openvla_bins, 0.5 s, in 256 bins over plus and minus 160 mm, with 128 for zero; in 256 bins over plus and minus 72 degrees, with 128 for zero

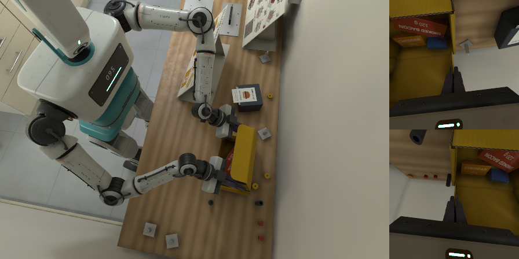R 188 224 847, 82 40 41, 30 -91 30, 2. L 237 17 912, 82 33 47, 17 -92 35, 2. Base. Camera 1815, -4 -34 -94

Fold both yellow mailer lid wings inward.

100 131 148 117 166 115 1 101 131 149 119 167 117 2 128 128 128
